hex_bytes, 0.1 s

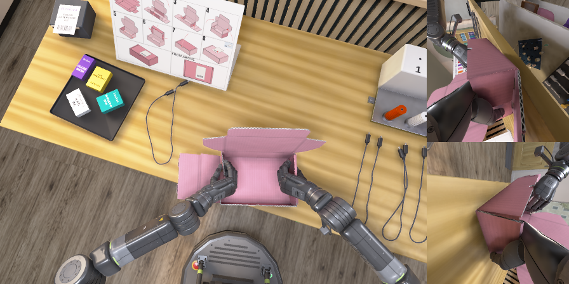R 242 939 126, 14 65 75, -98 20 2, 12, tips 15 32 124, 21 62 125, 4 55 126, -13 52 122, -27 55 109. L 24 926 131, 4 51 86, -100 -3 7, 0, tips 14 -37 125, 20 -50 126, 4 -50 124, -13 -48 122, -28 -49 109. Base. Camera 1823, -1 97 23, 100 1 0

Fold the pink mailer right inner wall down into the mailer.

800800800800800800FFF8008137FE8007EE7FB7FF7F0804800800800800800800800800800800800800FFF800800800800800800800800800800800800800800800800800800
